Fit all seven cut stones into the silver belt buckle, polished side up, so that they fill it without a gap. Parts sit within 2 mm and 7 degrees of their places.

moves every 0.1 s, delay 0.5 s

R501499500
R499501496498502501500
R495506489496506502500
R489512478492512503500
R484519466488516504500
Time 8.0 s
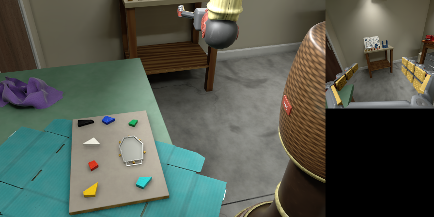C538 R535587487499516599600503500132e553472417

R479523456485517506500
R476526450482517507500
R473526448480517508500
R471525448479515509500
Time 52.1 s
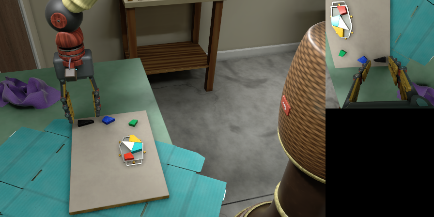C538 R446634416501600499402500480059e527497415

R502507500
R502503501
hold
R501498501
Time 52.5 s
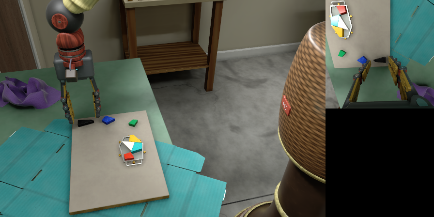C538 R446636416500600499402500479059e527497414

R501498501500501500484
hold
hold
hold
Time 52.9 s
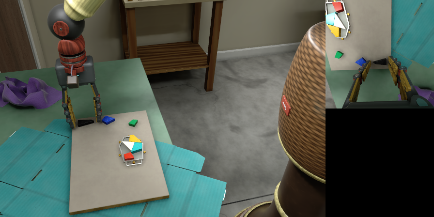C538 R446639416500600499402500479059e526500414

hold
hold
hold
hold
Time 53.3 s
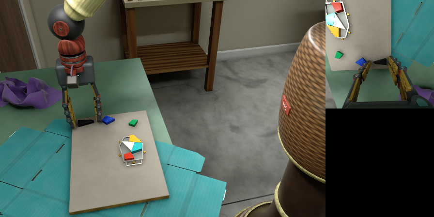C538 R446639416500600499402500480058e526500414

R501492501
R502486500500498501500
R506486496500491501500
R512490492500483500500
R518492486500471500500
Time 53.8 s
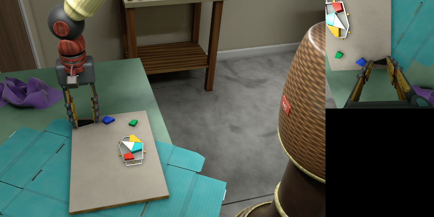C538 R446639416500600499402500480045e526500414

R523492480500461500500
R526491477500457500500
R526491478500457500500
R526496479500456500500
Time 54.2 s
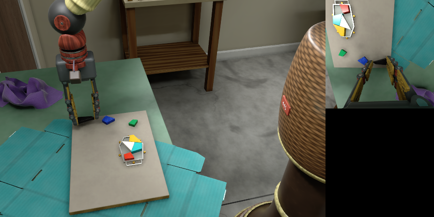C538 R448635415500600499404499471045e528496414

R526501479500456500500
R526503478500456499500
R525503479500457499500
R523503480500460500500
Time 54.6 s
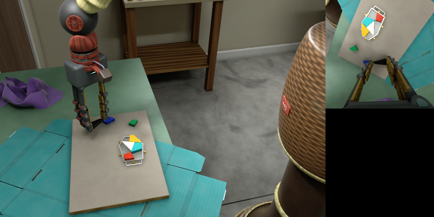C538 R457632406500600499435499424045e532489409

R521503483499465500500
R516503488499475500500
R509502494500486500500
R505501498500494500500
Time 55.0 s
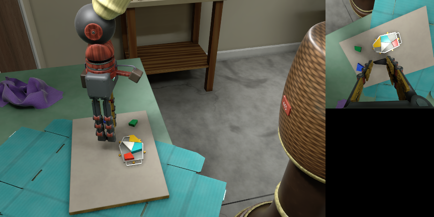C538 R468633396500600499496499400045e536483404

hold
hold
hold
R501499501
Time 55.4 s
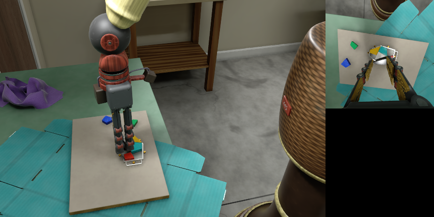C538 R475635389500600499540499408045e539481399

R500501501
R500502501
R501501501
R502500501
R503499500
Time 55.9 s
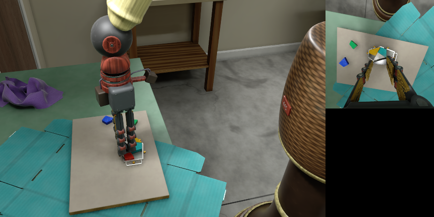C538 R476635389500600499543499410045e539481398

R503499500
hold
hold
hold
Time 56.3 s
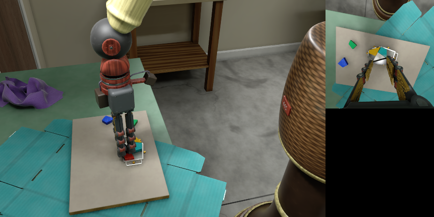C538 R476637389500600499543499410045e539483398

R501498501500499500507
hold
hold
hold
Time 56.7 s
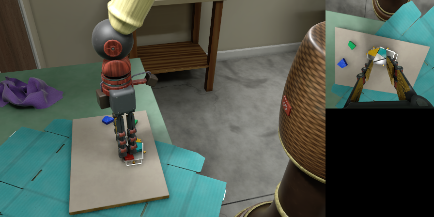C538 R476637389500600499543499410045e539483398

hold
hold
hold
hold
R501494501
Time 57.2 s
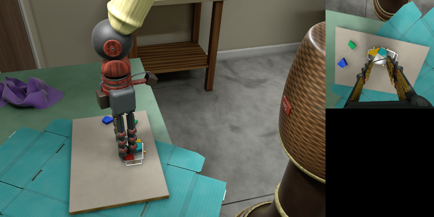C538 R476637389500600499544499410047e539483398

R500490503
R495491512500498500500
R490495523500495500490
R482493539500490500500
R476489551500487500500
R474493553500487501500
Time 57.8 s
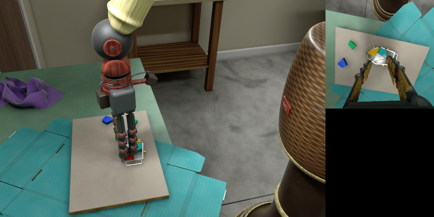C538 R476636389500600499544499410052e539482398

R479502546500489501500
R486505531501492501500
R492504518501495501500
R498502508
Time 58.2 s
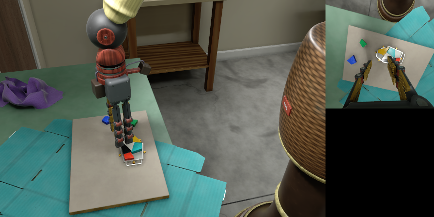C538 R472634398501600499551499414052e538482404

hold
hold
R501498500500500500500
hold
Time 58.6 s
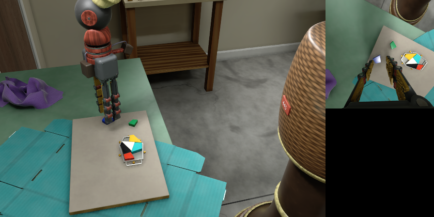C538 R462634417500600498564499424042e534487415

hold
R501503500
R501508500
R501509500500499500500
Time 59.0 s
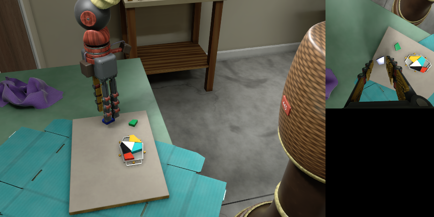C538 R461634419500600499566499425042e533488416

R501507500
R501503500
hold
hold
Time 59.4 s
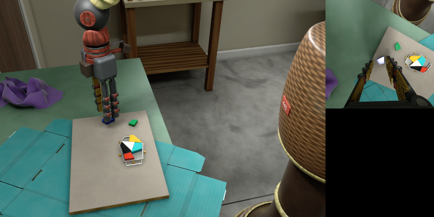C538 R461635419500600499566499425042e533488416

R501498501500500500484
hold
hold
hold
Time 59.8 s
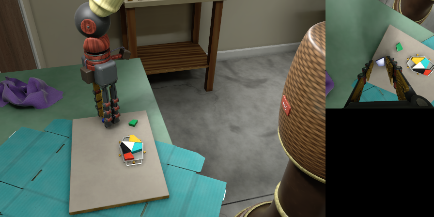C538 R461639419500600499566499425042e532491416

hold
hold
hold
hold
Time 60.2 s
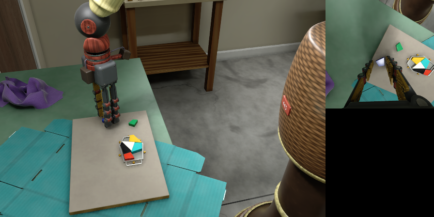C538 R461639419500600499566499425041e532491416

R501492501500500500497
R502487499500499500500
R507486492500494501500
R514489482500487500500
R524490468500478500500
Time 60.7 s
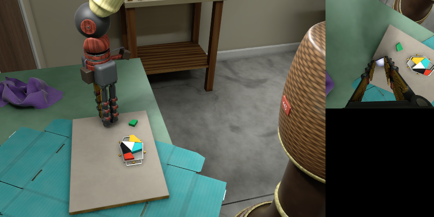C538 R461639419500600499566499425029e532491416

R530489458500470500500
R533492454500467500500
R533498454500467500500
R530503458499470500500
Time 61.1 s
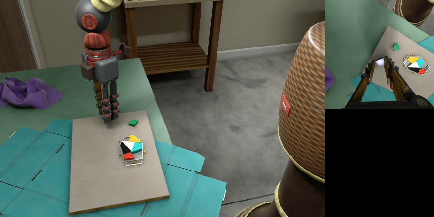C538 R463635416500600499571500430029e533488415

R526505464499473499500
R518505475499481499500
R512504485499489500500
R506502494499495500500
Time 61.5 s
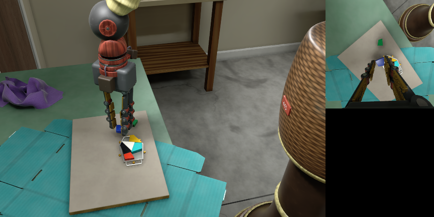C538 R475632398500600500594500467029e539480405

hold
hold
hold
hold
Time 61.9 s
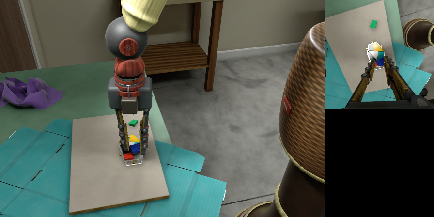C538 R484635384500600500600500501029e543478396

R501498502
R501499502
R501500502
R501501501
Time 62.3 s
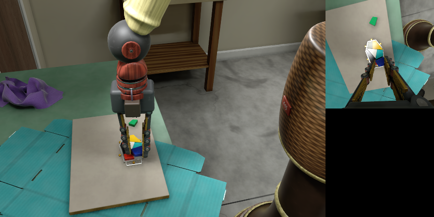C538 R485635383500600499600500504029e543478395

R501501501
R501501501
R500500502
R498499502
hold
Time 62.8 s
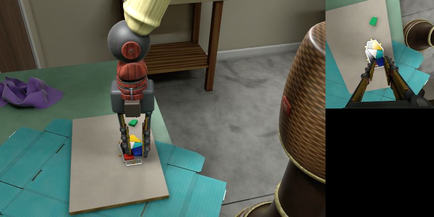C538 R485636383500600499600500504029e543478395

R500499501
hold
hold
hold
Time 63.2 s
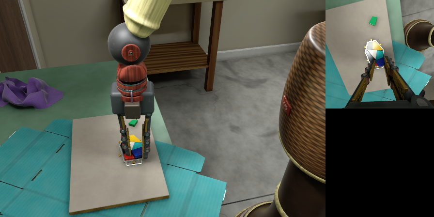C538 R485637383500600499600500504029e542479395

hold
R501498501500500500507
hold
hold
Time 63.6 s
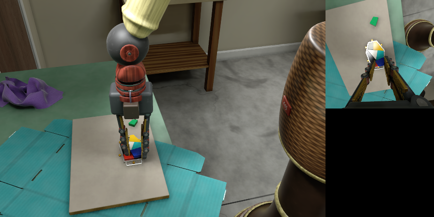C538 R484637384500600499600500504029e542480395

hold
hold
hold
hold
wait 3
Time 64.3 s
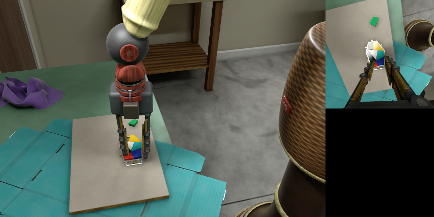C538 R484637384500600499600500504036e542480395

R501494501
R501490503500501500500
R499491512500504501500
R499495525500509500497
R497493542500515500500
R494489555500519500500
R495494556500519500500
R496501549500518500500
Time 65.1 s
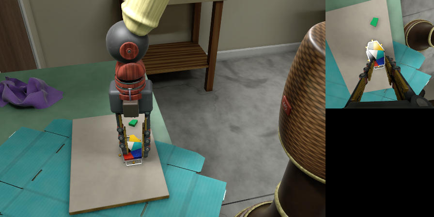C538 R484635384500600499600500503036e543478395

R498505534501513499500
R498504520501507500500
R500503508501503500500
hold
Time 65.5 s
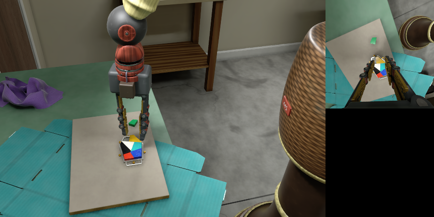C538 R482632400500600499599500483033e543476405

hold
hold
R501502500
R501507500
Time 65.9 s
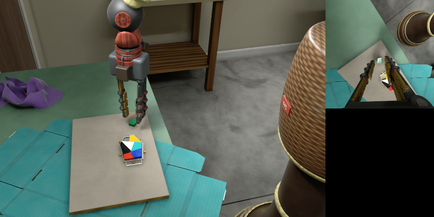C538 R481634416500600499593499464033e541478414

R501509500
R501507500
R502503500
R502500501
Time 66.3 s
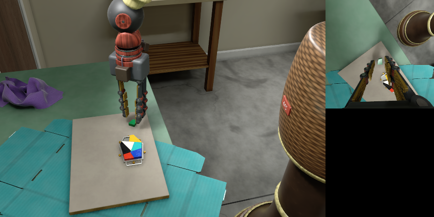C538 R481635416500600499593500463033e541478414

hold
hold
R501499501500500500481
hold
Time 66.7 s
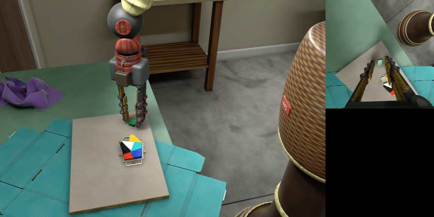C538 R481638416500600499593499463033e539481414

hold
hold
hold
hold
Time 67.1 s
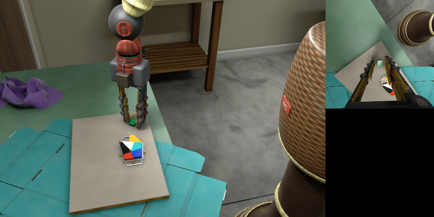C538 R481639416500600499593500463033e539482414

R501498501
hold
hold
hold
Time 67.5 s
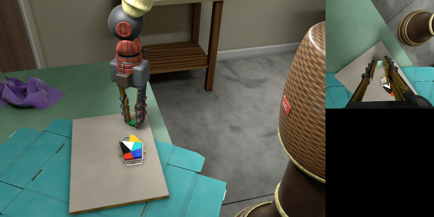C538 R481639416500600499593499463023e539482414

R501492501
R501486499499499500500
R499486492499495500500
R497491482500490500500
R493494468500483500500
R492496459500478500500
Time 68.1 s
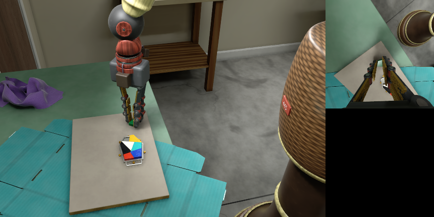C538 R481639416500600499593499463018e539482414

R494500467500482501500
R498502482499490501500
R500501495499496500500
R501499501
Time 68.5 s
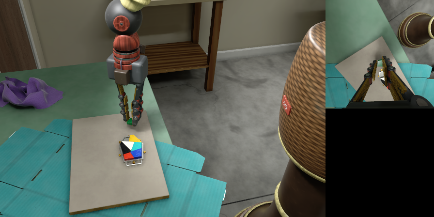C538 R479634410500600499596500474018e540479412

hold
hold
hold
hold
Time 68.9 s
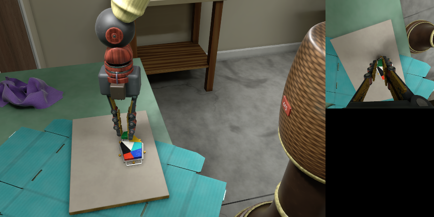C538 R477635398500600499600500496018e539480404

R501499501
R501501501
R501502501
R501502500
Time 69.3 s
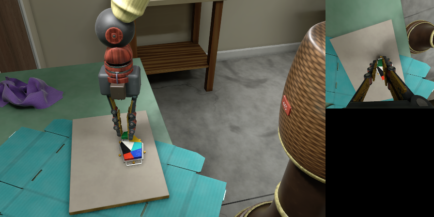C538 R477635398500600499600500496018e539481404

R501501500
R502500499
R502499499
hold
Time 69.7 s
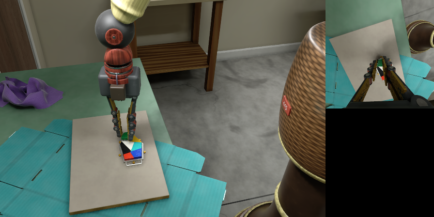C538 R477636398501600499600499496018e539481404

R501499501
R501499501
hold
hold
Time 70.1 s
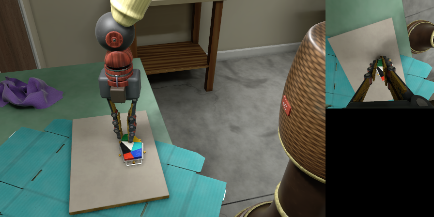C538 R477637398500600499600499496018e539482404

R501498501500500501510
R501498501500500501507
hold
hold
hold
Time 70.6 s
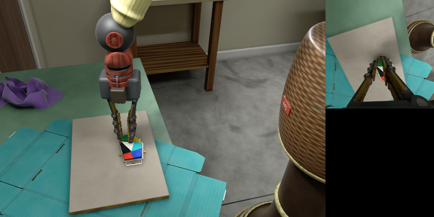C538 R477637398500600499600500496018e539482403

hold
hold
hold
hold
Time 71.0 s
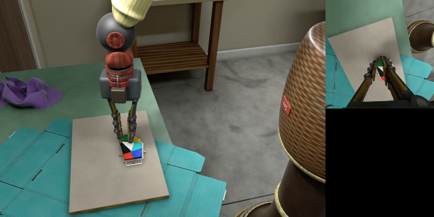C538 R477637398500600499600500496018e539482403

hold
R501492501
R502485500499500500529
R506481498497500501500
R511481496494500502540
R518480492489500504540
R525480489484500506540
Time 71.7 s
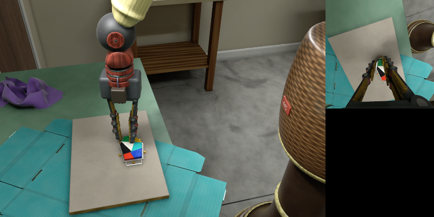C538 R477637398500600499600500496025e539482403

R529482487481500507540
R531484486480499508540
R531485486479499508540
R531486485479500508540
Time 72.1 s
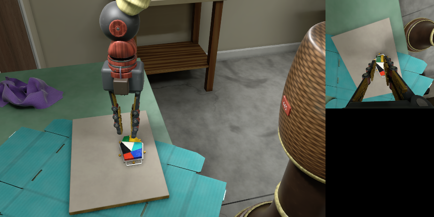C538 R479630396498600495600502496025e543476405

R528488486481500508540
R522490489484500506540
R515493493489500504540
R507497497494500502540
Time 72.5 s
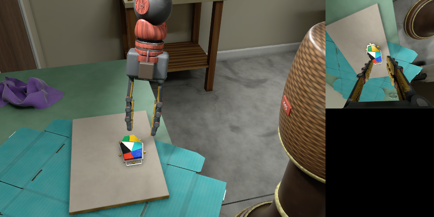C538 R490623391488595470599511495050e555468411

R502499499498499500538
R501499500
hold
hold
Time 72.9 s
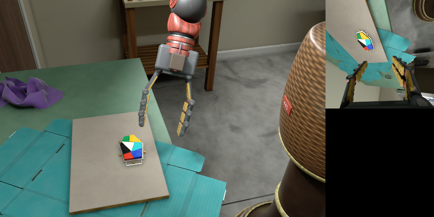C538 R502618385478582447597520490086e568470417

hold
R494499501500500501460
R485502501500500501460
R472509500500500500460
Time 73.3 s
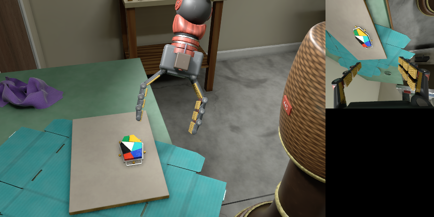C538 R503618384477579443597521490121e569471418

R462516499
R458522500500500500460
R461523500500501501460
R473517500500501501460
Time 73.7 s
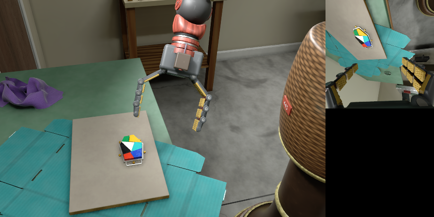C538 R503618384477579443597521490132e569472418

R486509501500501501460
R496501502500501501460
R500499501500501501460
R501498501500500501460
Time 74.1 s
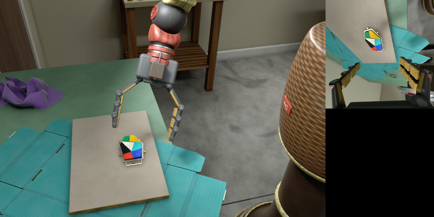C538 R487625383478579443597520490117e557481418

hold
hold
hold
hold
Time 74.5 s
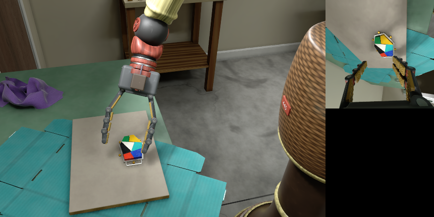C538 R479631383477579443597520490080e552488418

hold
R501500501
R501503501
R501503501
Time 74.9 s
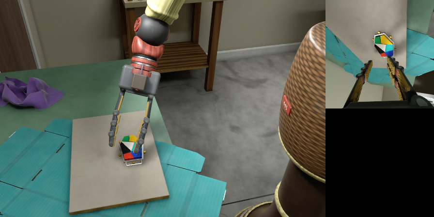C538 R479631383477579443597521490044e552488418

R501502501
R501501501
R501501501
R501501501
